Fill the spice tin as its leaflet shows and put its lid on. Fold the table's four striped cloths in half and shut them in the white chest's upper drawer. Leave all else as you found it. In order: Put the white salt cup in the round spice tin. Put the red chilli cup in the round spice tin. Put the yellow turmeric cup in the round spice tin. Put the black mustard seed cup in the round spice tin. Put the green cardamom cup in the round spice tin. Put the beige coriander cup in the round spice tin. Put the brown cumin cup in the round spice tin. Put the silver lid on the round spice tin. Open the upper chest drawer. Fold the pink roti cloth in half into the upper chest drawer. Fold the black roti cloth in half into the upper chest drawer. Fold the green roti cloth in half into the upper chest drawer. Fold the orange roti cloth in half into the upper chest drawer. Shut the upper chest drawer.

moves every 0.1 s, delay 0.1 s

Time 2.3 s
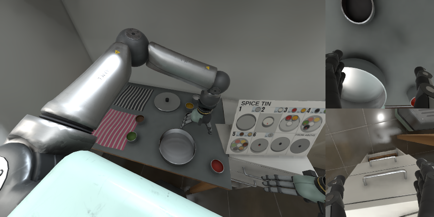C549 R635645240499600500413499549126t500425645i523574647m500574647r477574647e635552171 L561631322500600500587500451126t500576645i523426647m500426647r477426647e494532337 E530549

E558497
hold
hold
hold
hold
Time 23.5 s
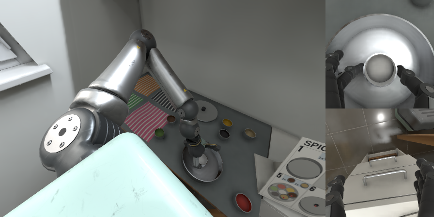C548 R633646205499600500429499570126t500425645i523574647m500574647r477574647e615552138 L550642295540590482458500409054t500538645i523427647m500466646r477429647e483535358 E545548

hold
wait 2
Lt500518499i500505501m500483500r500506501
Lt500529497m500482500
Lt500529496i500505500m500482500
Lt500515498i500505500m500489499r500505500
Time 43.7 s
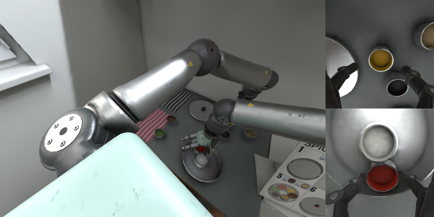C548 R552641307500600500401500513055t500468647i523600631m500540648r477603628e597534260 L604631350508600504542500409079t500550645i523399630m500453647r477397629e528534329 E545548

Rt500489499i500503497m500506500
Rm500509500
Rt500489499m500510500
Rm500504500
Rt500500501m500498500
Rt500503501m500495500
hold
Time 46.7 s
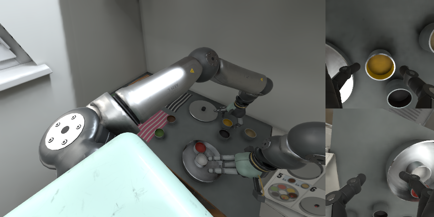C548 R577625271500600501403500525061t500465645i523603629m500544647r477603628e623521219 L605639350508600504542501409073t500546645i523400631m500456647r477402633e530540329 E545548

R525497463500504500500 L498504500
R525498463500503500500e510502451 L499503500r500496496
R524497463499503499500 L499503499r500494494
R520497468499503499500 L499503499
R516498474499503500500 L498502500
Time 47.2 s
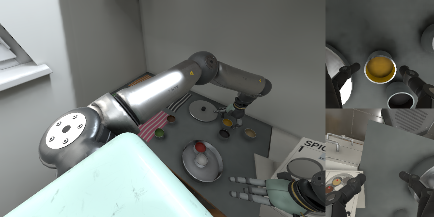C548 R591624251500600500405500532061t500465645i523603629m500544647r477603628e628523193 L605641350508600504542501409073t500546645i523400631m500456647r477402633e530543329 E545548

R510499485500502500500 L498501500r500496496
R504499493
R500499498
hold
hold
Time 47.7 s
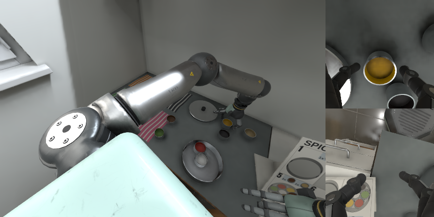C548 R595624245500600501406500534061t500465645i523603629m500544647r477603628e629525186 L605642350508600504542501409073t500546645i523400631m500456647r477401633e530543329 E545548

Lr500496496
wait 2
R498499501
Lr500496496
R498499501
hold
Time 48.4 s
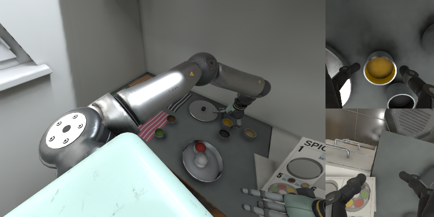C548 R595624246500600500406500534061t500465645i523603629m500544647r477603628e629525186 L605642350508600504542501409073t500546645i523400631m500456647r477402633e530543329 E545548

hold
Lr500496496
Lt500497500i500498498m500504500r500495496
Lt500493500m500507500
Lt500490500m500510500
Lt500494500m500505500
Lt500495500m500505500
Lt500499500m500501500
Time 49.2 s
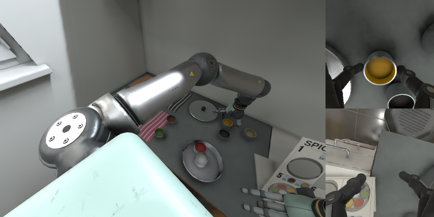C548 R595624246500600500406500534061t500465645i523603629m500544647r477603628e629525186 L605642350508600504542501409057t500539645i523400632m500464647r477398630e530543329 E545548

Lt500495499i500498498m500509499r500500499
Lt500490498i500501501m500516497r500503503
Lt500486497i500505504m500521495r500506505
Lt500487498i500506505r500507506
Lt500486498i500507505m500521495r500507505
Li500506504r500506504
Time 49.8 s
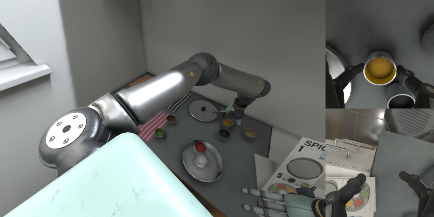C548 R595624246500600500406500534061t500465645i523603629m500544647r477603628e629525186 L605642350508600504542501409054t500537645i523408638m500466646r477409638e530543329 E545548

Lr500504503
Li500505503
Li500506503
Li500494496r500497498
Lr500497498
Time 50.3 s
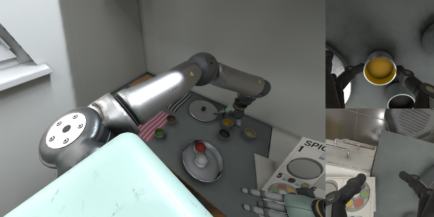C548 R595624246500600500406500534061t500465645i523603629m500544647r477603628e629525186 L605642350508600504542501409054t500537645i523410639m500466646r477410640e530543329 E545548

Li500493495r500497498
Li500495496r500497498
Li500496496r500497498
Li500493495r500497498
Li500493494r500497498
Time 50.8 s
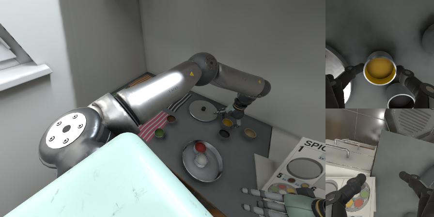C548 R595624246500600500406500534061t500465645i523603629m500544647r477603628e629525186 L605642350508600504542501409054t500537645i523403633m500466646r477407637e530543329 E545548

hold
hold
hold
hold
L498497500
L498492499
